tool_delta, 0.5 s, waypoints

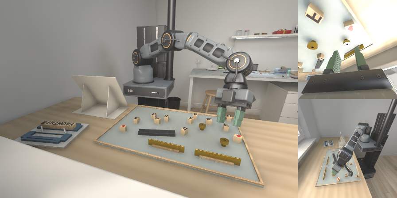R 260 224 414, -22 91 -34, 61 -15 -78, 40. Base. Camera 312, 0 33 94, 100 1 0

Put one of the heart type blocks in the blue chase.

R531521518497497497500 B500500500
